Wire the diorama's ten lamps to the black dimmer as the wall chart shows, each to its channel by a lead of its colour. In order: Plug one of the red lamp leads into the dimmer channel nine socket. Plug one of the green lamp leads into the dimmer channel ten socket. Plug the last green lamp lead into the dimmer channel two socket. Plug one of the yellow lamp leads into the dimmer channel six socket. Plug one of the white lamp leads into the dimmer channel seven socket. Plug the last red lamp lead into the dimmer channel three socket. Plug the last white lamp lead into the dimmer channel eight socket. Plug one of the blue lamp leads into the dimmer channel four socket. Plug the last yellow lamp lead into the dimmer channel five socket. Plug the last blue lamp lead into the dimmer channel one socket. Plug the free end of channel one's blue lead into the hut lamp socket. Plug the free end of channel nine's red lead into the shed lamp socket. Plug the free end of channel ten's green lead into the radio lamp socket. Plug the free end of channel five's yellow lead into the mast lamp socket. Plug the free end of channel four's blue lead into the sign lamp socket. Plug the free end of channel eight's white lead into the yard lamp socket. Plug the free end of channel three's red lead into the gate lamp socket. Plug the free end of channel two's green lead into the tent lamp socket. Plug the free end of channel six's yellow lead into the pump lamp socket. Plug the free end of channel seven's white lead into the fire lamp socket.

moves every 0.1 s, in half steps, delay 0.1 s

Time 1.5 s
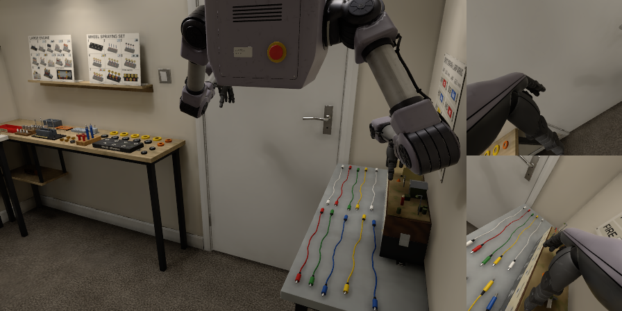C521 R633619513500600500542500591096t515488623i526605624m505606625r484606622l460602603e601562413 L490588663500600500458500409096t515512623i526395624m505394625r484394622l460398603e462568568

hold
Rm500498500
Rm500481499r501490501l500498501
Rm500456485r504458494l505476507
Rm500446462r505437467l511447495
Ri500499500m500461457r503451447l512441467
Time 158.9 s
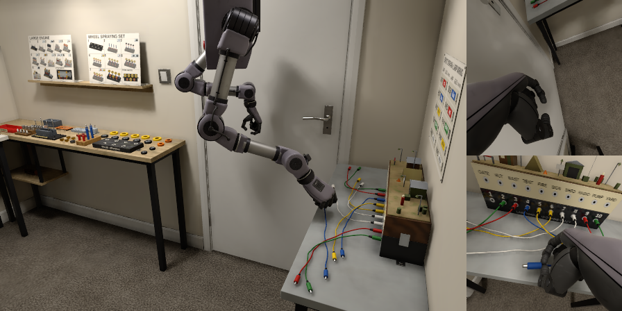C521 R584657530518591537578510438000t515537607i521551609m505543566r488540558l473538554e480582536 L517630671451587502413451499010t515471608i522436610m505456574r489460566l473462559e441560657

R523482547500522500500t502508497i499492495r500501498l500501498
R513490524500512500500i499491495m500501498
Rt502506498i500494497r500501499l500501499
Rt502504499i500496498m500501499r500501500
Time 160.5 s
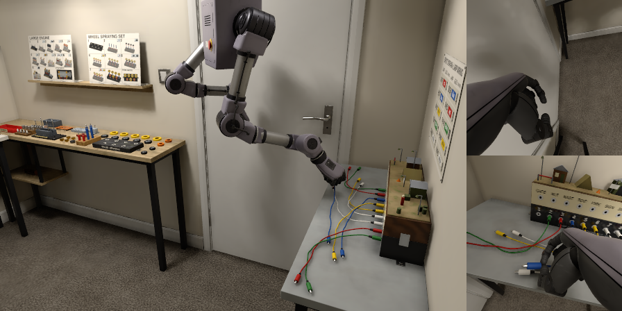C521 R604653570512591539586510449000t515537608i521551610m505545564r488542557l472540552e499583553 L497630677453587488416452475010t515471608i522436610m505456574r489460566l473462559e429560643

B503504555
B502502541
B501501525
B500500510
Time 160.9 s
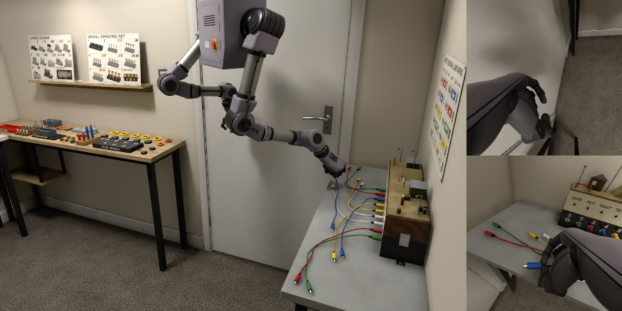C521 R607653585507591540591510461000t515537608i521551610m505545564r488542557l472540552e505583555 L489630678455588483420452464010t515471608i522436610m505456574r489460566l473462559e425560636

hold
hold
hold
hold
R500500500500502500500
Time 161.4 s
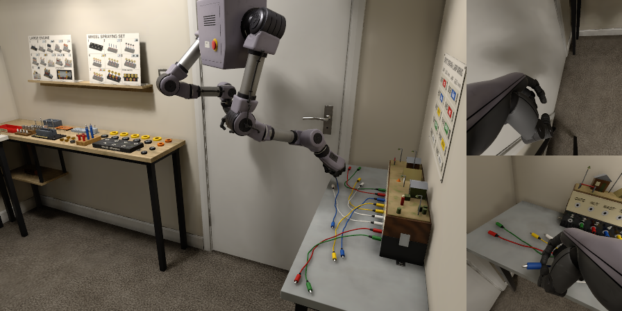C521 R607653586507591540592510461000t515537608i521551610m505545564r488542557l472540552e506583555 L488630677455587482420452464010t515471608i522436610m505456574r489460566l473462559e425560635

R504498495501512503500
R508498492500526504500
R512496487501540507500
R513496484502552510500
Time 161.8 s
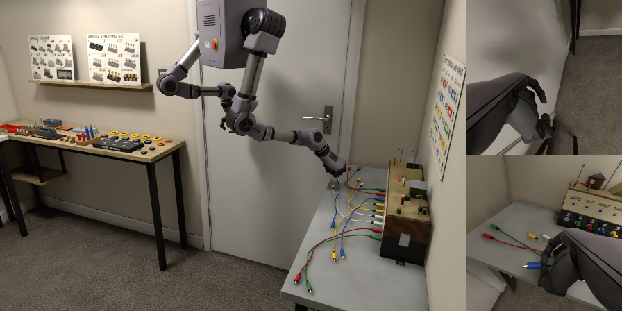C521 R608653585509591540587512453000t515537608i521551610m505545564r488542557l472540552e506584556 L488630677455587482420452464010t515471608i522436610m505456574r489460566l473462559e425560635

R517494481500558511500t501505498i499495497
R517494481500560511500t501506498i499494497
R518494483501560509500t502507497i500493496m500500499r500500499l500500499
R518494482500562511500t502508496i499492495
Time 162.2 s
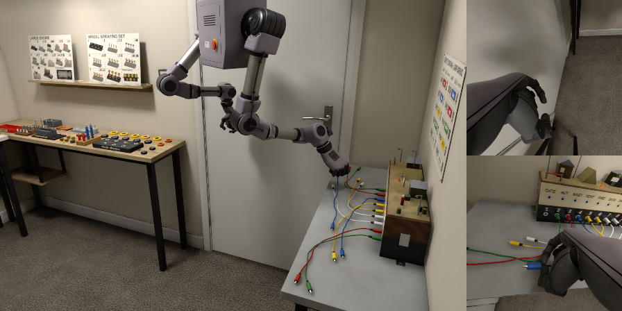C521 R612652581518592535560518422000t514537608i521551610m505545564r488542557l472540552e511585561 L488630678455587482420452464010t515471608i522436610m505456574r489460566l473462559e425560635

R518496482502562512500t502509496i499491494l500501499
R518494482502560512500t502510496
R518494482502560512500
R519494484502560512500i499491494
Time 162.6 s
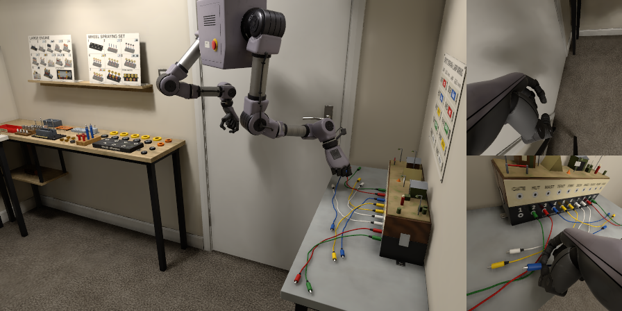C521 R616651576526593527518523404000t514538608i521550610m505545563r488542556l472540551e521586566 L488630677455587482420452464010t515471608i522436610m505456574r489460566l473462559e425560635

R520494482501562513500
R521494481501562513500
R521494481502562512500
R520496482502560512500
